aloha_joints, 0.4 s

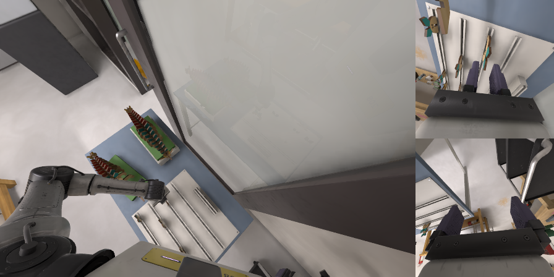R joints -66 21 18 133 -149 87 -139, -23 -371 244, -30 7 -95, -62 -77 14, 94. L joints 23 53 -93 116 31 -72 -42, 162 254 148, -16 11 -98, 85 -49 -19, 24. Torso joints 743. Camera 215 13 981, 36 9 -93, 24 -97 0
[0.396, 0.921, -1.618, 2.032, 0.544, -1.264, -0.726, 0.25, -1.157, 0.359, 0.322, 2.317, -2.594, 1.522, -2.433, 1.00, 0.743]

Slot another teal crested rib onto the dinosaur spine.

[0.403, 0.866, -1.657, 1.942, 0.537, -1.216, -0.770, 0.25, -1.158, 0.359, 0.322, 2.317, -2.593, 1.522, -2.433, 1.00, 0.743]
